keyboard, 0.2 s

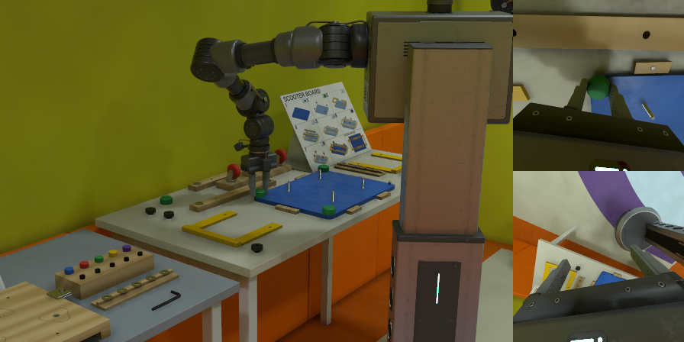R 750 385 2276, 0 100 0, -2 0 -100, 110. L 6 696 2200, 0 100 0, 80 0 59, 38. Base. Camera 727, 0 28 96, 100 0 0

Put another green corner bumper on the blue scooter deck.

L> z22
